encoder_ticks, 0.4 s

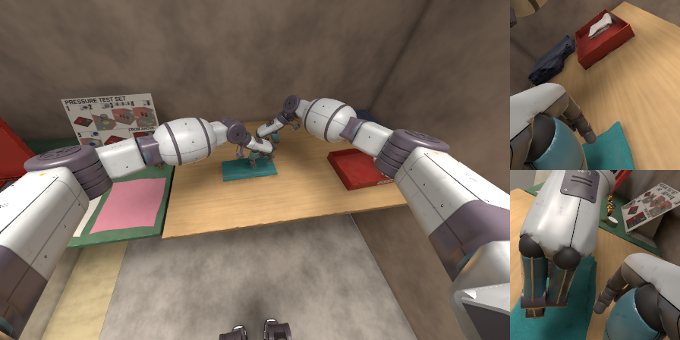R joints 81 33 -76 62 109 -64 -63, 800 -137 78, -8 4 -100, 14 99 3, 29, tips 21 24 153, 22 92 155, 9 54 92. L joints 85 25 -89 86 81 -42 -22, 711 -106 77, 8 -1 -100, -21 98 -3, 29, tips 21 -24 153, 22 -93 155, 9 -54 93. Torso joints 528. Base. Camera 154 -9 699, 64 -7 -77, -12 -99 0
2974,2418,1182,2754,3285,1320,1329,29,21,24,153,22,92,155,9,54,92,3010,2333,1034,3021,2972,1565,1793,29,21,-24,153,22,-93,155,9,-54,93,528,0,0,2048

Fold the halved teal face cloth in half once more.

2972,2379,1188,2692,3301,1254,1227,29,21,24,153,22,92,155,9,54,92,3002,2294,1032,2981,3032,1556,1676,29,21,-24,153,22,-92,155,9,-54,93,528,0,0,2048
